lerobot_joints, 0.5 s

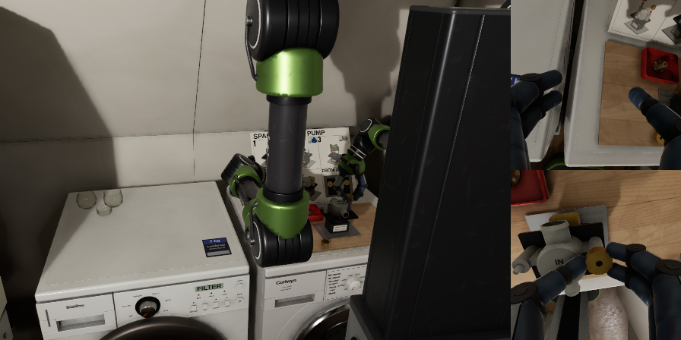R joints -1 29 59 36 -90 86, 630 -153 134, 0 -7 -100, 8 -99 7, 18, tips 0 -17 144, 12 18 146, -12 17 145. L joints 6 -9 102 57 -61 65, 564 174 183, 67 -6 -74, 13 -97 19, 67, tips 0 43 145, 12 -41 146, -12 -42 147. Torso joints 837. Base. Camera -576 375 772, 91 -15 -40, -15 -99 3
{"right_j1.pos": -1.4, "right_j2.pos": 28.6, "right_j3.pos": 58.6, "right_j4.pos": 35.8, "right_j5.pos": -89.5, "right_j6.pos": 86.0, "right_grip.pos": 14, "right_thumb_x.pos": 0.0, "right_thumb_y.pos": -16.6, "right_thumb_z.pos": 143.8, "right_index_x.pos": 11.5, "right_index_y.pos": 18.5, "right_index_z.pos": 146.0, "right_middle_x.pos": -11.5, "right_middle_y.pos": 17.5, "right_middle_z.pos": 145.4, "left_j1.pos": 6.3, "left_j2.pos": -8.7, "left_j3.pos": 102.4, "left_j4.pos": 56.9, "left_j5.pos": -60.9, "left_j6.pos": 65.2, "left_grip.pos": 53, "left_thumb_x.pos": 0.0, "left_thumb_y.pos": 42.7, "left_thumb_z.pos": 145.5, "left_index_x.pos": 11.5, "left_index_y.pos": -41.4, "left_index_z.pos": 146.5, "left_middle_x.pos": -11.5, "left_middle_y.pos": -41.9, "left_middle_z.pos": 146.5, "t1.pos": 836.9, "forward.pos": 0.0, "left.pos": 0.0, "turn_left.pos": 0.0}

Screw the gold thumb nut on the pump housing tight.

{"right_j1.pos": -4.3, "right_j2.pos": 19.0, "right_j3.pos": 73.2, "right_j4.pos": 19.7, "right_j5.pos": -59.6, "right_j6.pos": 146.4, "right_grip.pos": 2, "right_thumb_x.pos": 0.0, "right_thumb_y.pos": -7.2, "right_thumb_z.pos": 140.3, "right_index_x.pos": 11.5, "right_index_y.pos": 9.6, "right_index_z.pos": 143.2, "right_middle_x.pos": -11.5, "right_middle_y.pos": 11.7, "right_middle_z.pos": 143.5, "left_j1.pos": 6.3, "left_j2.pos": -8.7, "left_j3.pos": 102.3, "left_j4.pos": 56.9, "left_j5.pos": -60.9, "left_j6.pos": 65.2, "left_grip.pos": 54, "left_thumb_x.pos": 0.0, "left_thumb_y.pos": 42.8, "left_thumb_z.pos": 145.5, "left_index_x.pos": 11.5, "left_index_y.pos": -42.5, "left_index_z.pos": 146.5, "left_middle_x.pos": -11.5, "left_middle_y.pos": -43.0, "left_middle_z.pos": 146.6, "t1.pos": 836.9, "forward.pos": 0.0, "left.pos": -0.1, "turn_left.pos": 0.0}
